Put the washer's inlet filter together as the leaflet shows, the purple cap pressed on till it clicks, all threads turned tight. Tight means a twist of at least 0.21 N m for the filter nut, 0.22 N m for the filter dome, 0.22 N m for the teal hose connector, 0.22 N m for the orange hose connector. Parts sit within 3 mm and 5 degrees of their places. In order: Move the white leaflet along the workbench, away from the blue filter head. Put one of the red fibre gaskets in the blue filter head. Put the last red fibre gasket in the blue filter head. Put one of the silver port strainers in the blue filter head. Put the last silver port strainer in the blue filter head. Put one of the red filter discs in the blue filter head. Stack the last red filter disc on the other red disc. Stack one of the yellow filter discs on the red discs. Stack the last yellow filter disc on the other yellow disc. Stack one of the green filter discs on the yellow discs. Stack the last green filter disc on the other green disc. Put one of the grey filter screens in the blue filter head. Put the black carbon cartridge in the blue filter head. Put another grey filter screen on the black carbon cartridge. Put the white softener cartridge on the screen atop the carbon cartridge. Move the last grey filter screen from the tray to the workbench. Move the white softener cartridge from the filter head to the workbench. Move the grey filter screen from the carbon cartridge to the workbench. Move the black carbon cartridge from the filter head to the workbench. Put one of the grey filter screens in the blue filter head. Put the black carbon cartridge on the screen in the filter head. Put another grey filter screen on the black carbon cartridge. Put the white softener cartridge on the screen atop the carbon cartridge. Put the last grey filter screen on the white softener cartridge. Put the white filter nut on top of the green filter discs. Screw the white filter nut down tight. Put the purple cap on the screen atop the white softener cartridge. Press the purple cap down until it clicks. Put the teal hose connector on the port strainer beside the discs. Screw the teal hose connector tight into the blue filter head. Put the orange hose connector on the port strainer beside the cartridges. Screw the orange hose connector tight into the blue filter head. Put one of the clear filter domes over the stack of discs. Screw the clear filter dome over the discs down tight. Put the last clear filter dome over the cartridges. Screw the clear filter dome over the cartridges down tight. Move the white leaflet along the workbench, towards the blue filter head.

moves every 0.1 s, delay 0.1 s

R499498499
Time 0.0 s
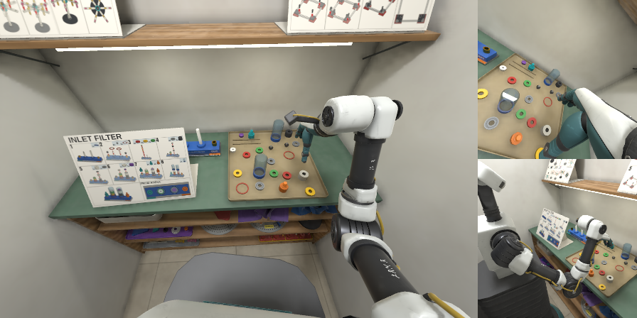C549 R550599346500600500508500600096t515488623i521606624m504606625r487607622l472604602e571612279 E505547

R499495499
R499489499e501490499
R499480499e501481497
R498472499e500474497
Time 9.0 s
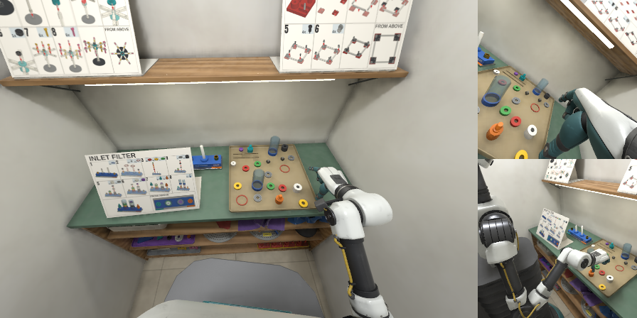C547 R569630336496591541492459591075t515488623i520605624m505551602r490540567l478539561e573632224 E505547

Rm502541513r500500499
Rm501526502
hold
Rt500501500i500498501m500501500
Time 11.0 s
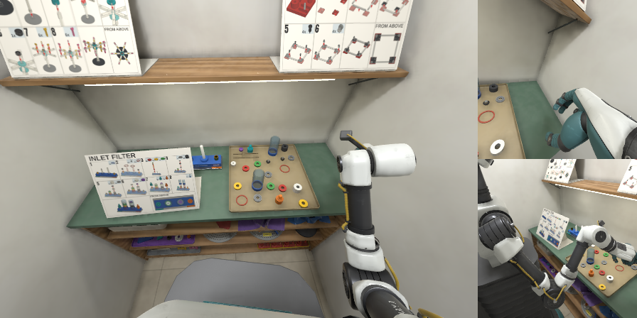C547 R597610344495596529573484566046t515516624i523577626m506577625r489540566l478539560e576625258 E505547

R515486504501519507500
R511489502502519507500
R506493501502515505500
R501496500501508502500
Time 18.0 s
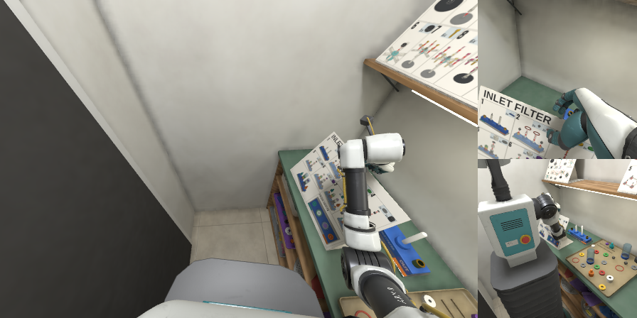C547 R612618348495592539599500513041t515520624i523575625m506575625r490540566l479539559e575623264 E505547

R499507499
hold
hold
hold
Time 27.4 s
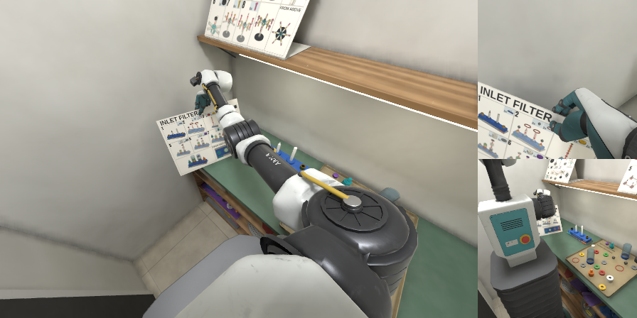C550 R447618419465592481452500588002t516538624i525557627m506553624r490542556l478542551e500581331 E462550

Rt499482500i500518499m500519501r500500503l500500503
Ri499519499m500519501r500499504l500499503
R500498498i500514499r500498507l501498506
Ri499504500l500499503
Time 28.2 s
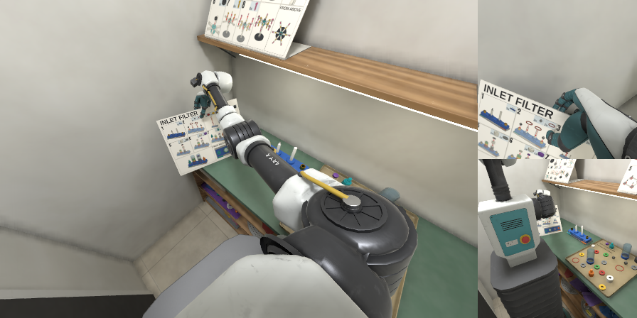C550 R447618419465592481452500588041t515519624i524575625m506574625r490541565l478540558e500581331 E462550

R500458497l501500501
R501460497
R501473497l500499501
R500488498
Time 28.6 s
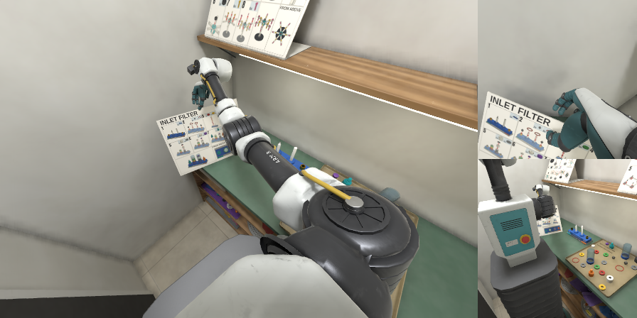C550 R447606419465592482452499588041t515519624i524575625m506574625r490540566l479540559e499578332 E462550

hold
hold
hold
hold
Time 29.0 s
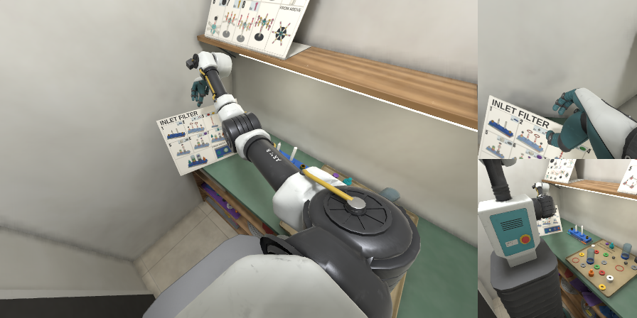C550 R447603419465592481452500588041t515519624i524575625m506574625r490540566l478539560e499576332 E462550

hold
R500498496
hold
hold
hold
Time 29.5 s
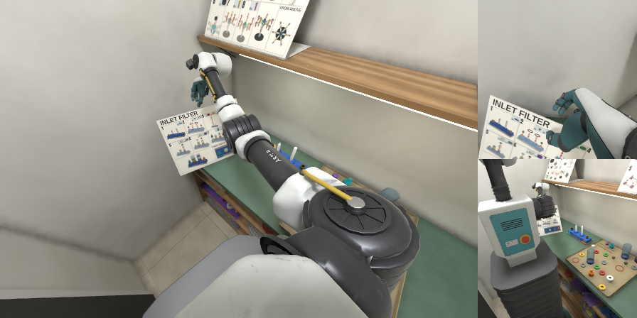C550 R447603419465592481452500588041t515519624i524575625m506574625r490540566l478539560e499577332 E462550

Rt500500501
Rt500497501i499504501m500496499
Rt500488502i497515502m499481487
Rt500477500i495523500m499474471
Rt500474498i494525497m500476457
Rt500481497i494516496
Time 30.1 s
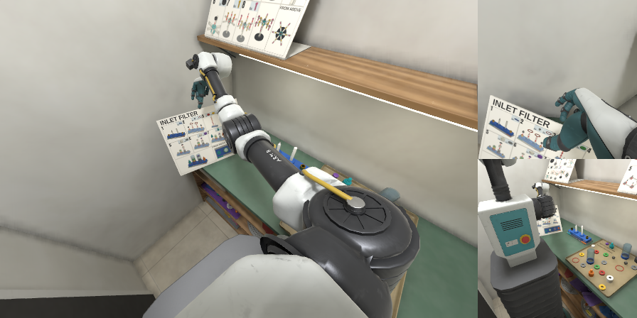C550 R447603419465592481452500588055t515502626i520594627m505550602r490540566l478539560e499577332 E462550

Rm501499483
Ri498502499m501500492
hold
Rm500499498
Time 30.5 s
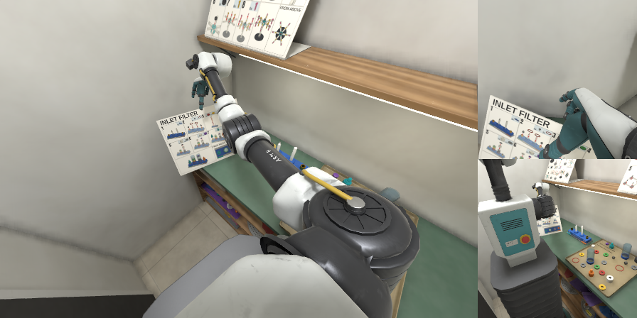C550 R447603419465592481452500588072t515488623i515606623m506544575r490540566l478539560e499577332 E462550

hold
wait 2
R510495493500504500500t500508502i500492502
R521494487500508500500t500516501i500488502
R533505481500510500500t500515501
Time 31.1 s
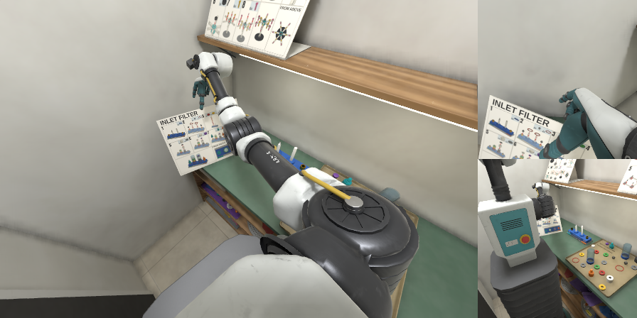C550 R449602418465592483455500589065t515492624i515601625m506544574r490540566l478539560e500579332 E462550

R537517477500509500500t500504500i500493500
R540528477500508499500t500501500i500498500
R538531477500507500500t500507500i500493500m500500499r500500499l501500499
R537534478499507500500t500501500i500498500m500500499r500499500l501500500
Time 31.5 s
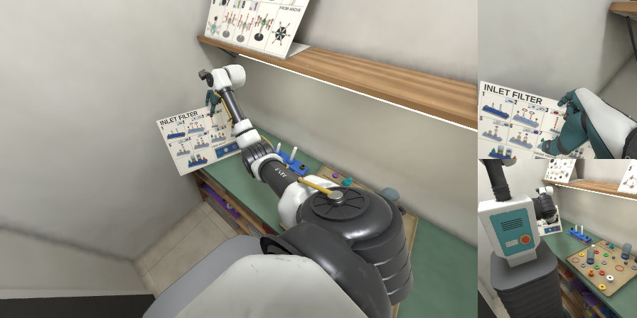C550 R463610411464592488467499594051t515502624i515592625m506544574r490540566l478539560e513599326 E462550

R535534479499507500500t500507500i500492500r500500499l500500499
R535535480499507500500t500498500i500501500m500500501r500500501l500500501
R532535481500507500500m500500501
R527533483500507500500
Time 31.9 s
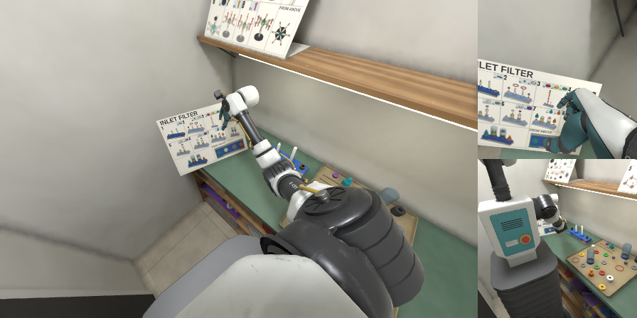C550 R477624403462592491476500597044t515506625i515587625m506544574r490540566l479539559e531612318 E462550

R520528487500507499500
R512517492
R503506497500502500500
R500500499
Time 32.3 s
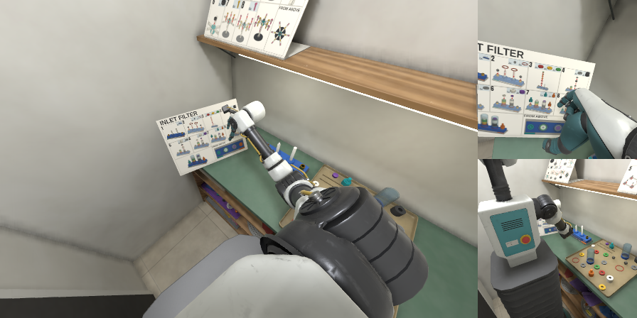C550 R484634400462592494483500599047t515504624i515589625m506544575r490540566l479539560e542617311 E462550

R499499499
hold
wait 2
R500498500
hold
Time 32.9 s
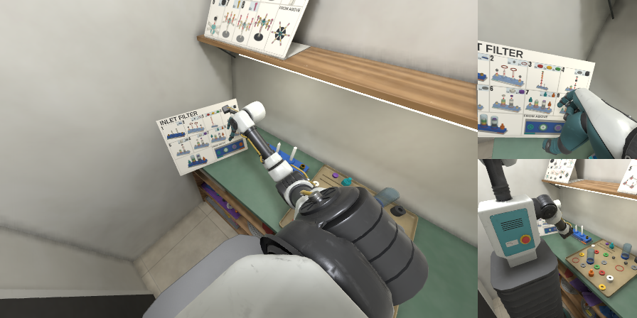C550 R484634400462592494484500599047t515504624i515589625m506544575r490540566l479539560e542617311 E462550

hold
R499498499
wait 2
B500500498
B499499491
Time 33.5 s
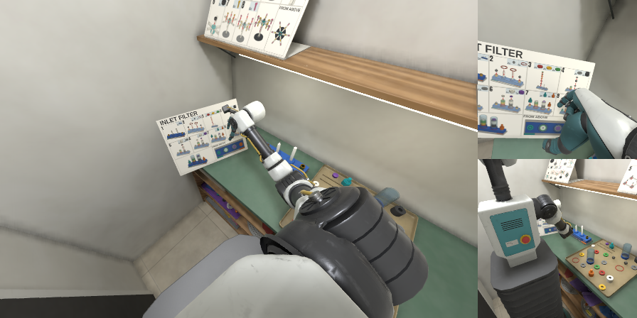C550 R484634400462592494484500599047t515504624i515589625m506544575r490540566l479539560e542617311 E462550

B498499481
B496498470
B495497459
B494497450
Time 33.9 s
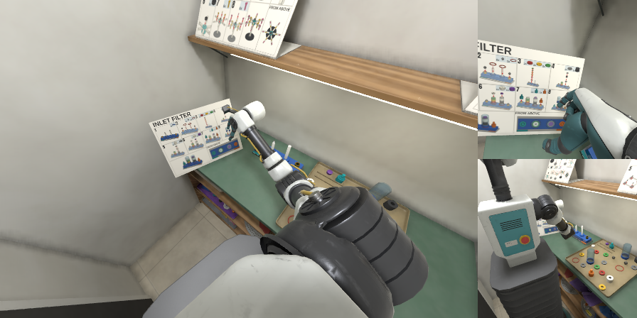C550 R485634400462592494484500599047t515504624i515589625m506544575r490540566l479539560e545617310 E462550

B494497443
B493496436
B492495430
B491495425
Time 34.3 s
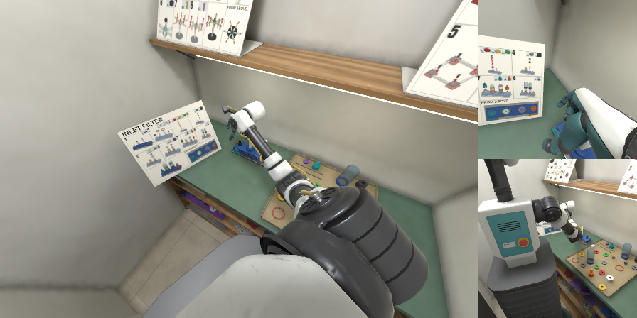C550 R484634400462592494484500599047t515504624i515589625m506544575r490540566l479539560e542617311 E462550

B491495421
B490495419
B490496419
B491496422
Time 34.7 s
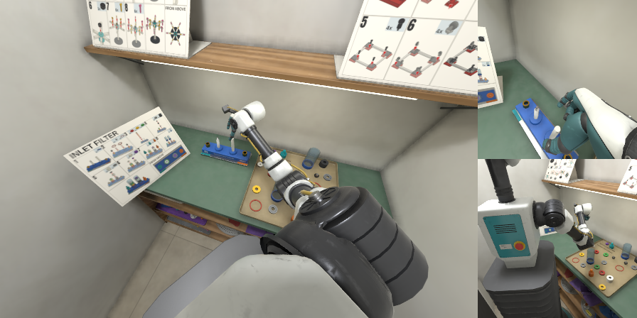C550 R484634400462592494484500599047t515504624i515589625m506544575r490540566l479539560e542617311 E462550

B491495425
B492495428
B492496433
B493497441
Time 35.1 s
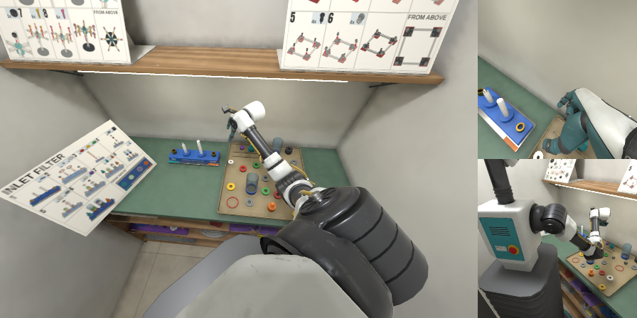C550 R484634400462592494484500599047t515504624i515589625m506544575r490540566l479539560e542617311 E462550

B494497449
B495497457
B496498467
B498499477
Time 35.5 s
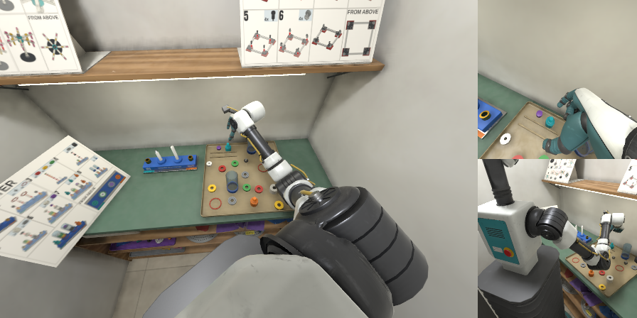C550 R484634400462592494484500599047t515504624i515589625m506544575r490540566l479539560e542617311 E462550

B499499488
hold
hold
hold
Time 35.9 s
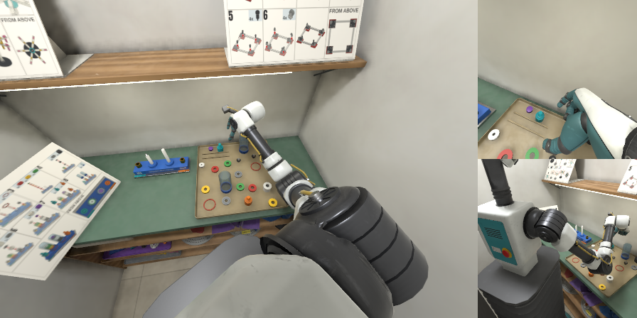C550 R484634400462592494484500599047t515504624i515589625m506544575r490540566l479539560e542617311 E462550

hold
hold
R513503491500505500500
R527510484500509500500
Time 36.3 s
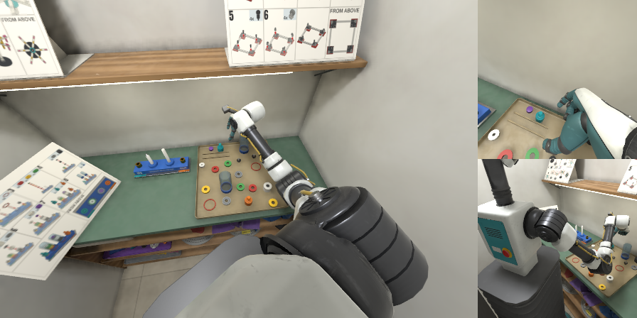C550 R486635399462592495486500599047t515504624i515589625m506544575r490540566l479539560e544618310 E462550

R539521477500511499500
R542527476500509500500
R543533475500509500500
R542535475500508500500
